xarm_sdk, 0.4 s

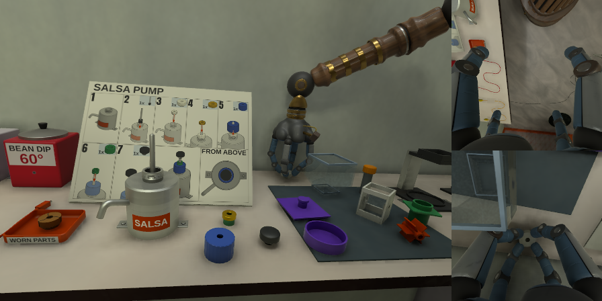R 643 -346 793, 0 0 -100, 84 54 0, 29, tips 0 -23 178, 25 -1 178, 1 25 178, -23 1 177. L 339 480 1086, 8 -3 -100, -91 -40 -6, 195, tips 0 110 179, 110 0 179, 0 -110 179, -110 0 179. Base. Camera 103 217 1062, 83 -48 -28, -48 -87 7
right.set_servo_cartesian([642.5, -346.1, 792.8, -179.9, -0.1, 122.8])
right.set_gripper_position(125)
right.move_thumb(0.0, -22.9, 177.5)
right.move_index(24.9, -0.5, 177.6)
right.move_middle(0.9, 25.4, 177.9)
right.move_ring(-23.1, 1.2, 177.4)
left.set_servo_cartesian([338.5, 479.8, 1085.8, -176.6, -3.6, -66.5])
left.set_gripper_position(850)
left.move_thumb(0.0, 109.8, 178.8)
left.move_index(109.9, 0.0, 178.8)
left.move_middle(0.0, -109.9, 178.8)
left.move_ring(-109.9, 0.0, 178.8)
base.move(0.0, 0.0, 0.0)

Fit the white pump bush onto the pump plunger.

right.set_servo_cartesian([642.5, -345.7, 849.8, -179.9, 0.0, 122.8])
right.set_gripper_position(60)
right.move_thumb(0.0, -1.8, 165.5)
right.move_index(-7.2, 0.8, 157.6)
right.move_middle(-1.1, -7.5, 156.9)
right.move_ring(6.8, -1.7, 158.4)
left.set_servo_cartesian([338.4, 479.7, 1086.0, -176.7, -3.6, -66.5])
base.move(0.0, -0.1, 0.0)
